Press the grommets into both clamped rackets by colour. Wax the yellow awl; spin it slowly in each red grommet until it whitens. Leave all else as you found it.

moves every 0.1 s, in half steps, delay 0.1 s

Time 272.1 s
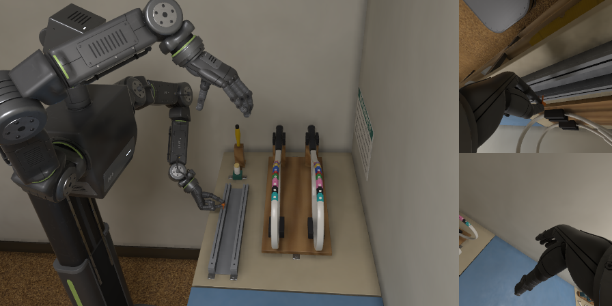C533 R491591432500600500598500478081t513490603i518589604m503590605r489590602l476588586e405567399 L472751544598514489517414547000t513466604i514453606m506463558r492466551l482466546e437666603

L489522490496498492500
hold
hold
L498500499
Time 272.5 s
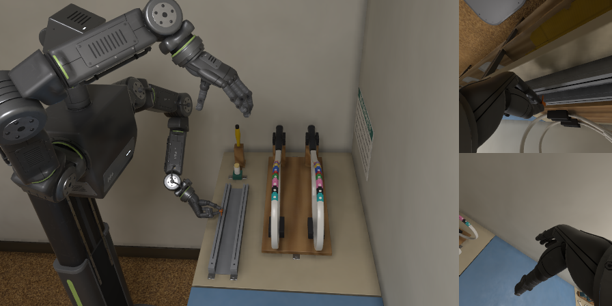C533 R491591432500600500598500478081t513490603i518589604m503590605r489590602l476588586e405567399 L470756541599507490511414550000t513466604i514453606m506463558r492466551l482466546e437673599

hold
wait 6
R498504499
R504518501499496502500
R513540505500492506500
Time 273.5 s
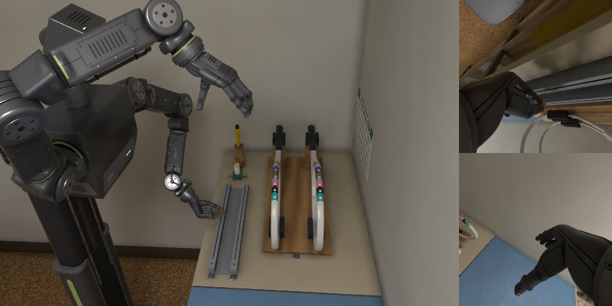C533 R491591432500600500598500478081t513490603i518589604m503590605r489590602l476588586e405567399 L470756541599507490511414550000t513466604i514453606m506463558r492466551l482466546e437673599

R524566509501488509500e543528482
R531596514502484513500e557542472
R535624519503478516500e571558464
R533648525506474517500e577572458
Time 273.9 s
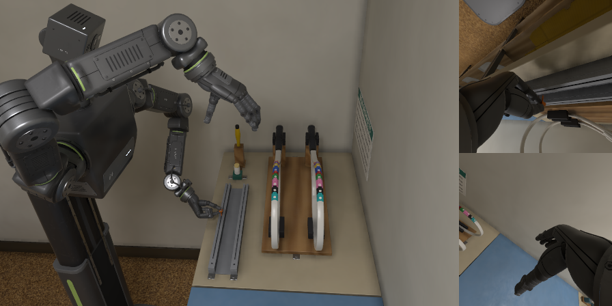C533 R495602434494600500599505485081t513490603i518589604m503590605r489590602l476588586e410571397 L470756541599507490511414550000t513466604i514453606m506463558r492466551l482466546e437673599

R528670534508470518500e583588454
R517686540513466517500e584606450
R504698548517464519500e581624449
R486704555522462516500e572642448
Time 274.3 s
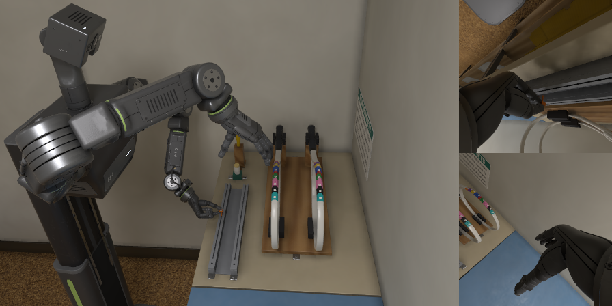C533 R499628439484599502599516501081t513490603i518589604m503590605r489590602l476588586e422583390 L470756541599507490511414550000t513466604i514453606m506463558r492466551l482466546e437673599

R467704560526462516500e559656449
R449698564531464514500e543666452
R432686569536468513500e525670456
R418670568537472509500e507674462
